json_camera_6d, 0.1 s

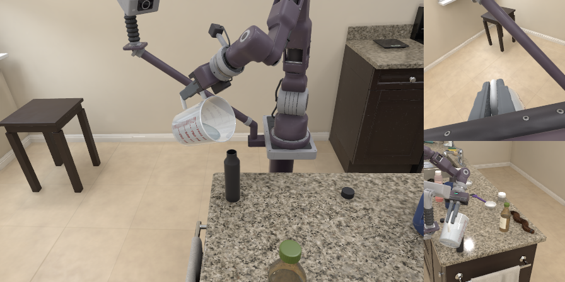R -64 -128 799, -58 27 77, 64 -43 64, 12. Camera 1503, -6 -85 -52
{"arm": {"position": [-0.064, -0.128, 0.799], "rotation": [-0.501, -0.862, -0.075, 0.642, -0.428, 0.637], "gripper": 0.012}}

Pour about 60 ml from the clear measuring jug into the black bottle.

{"arm": {"position": [-0.062, -0.123, 0.801], "rotation": [-0.502, -0.862, -0.075, 0.642, -0.429, 0.635], "gripper": 0.000}}
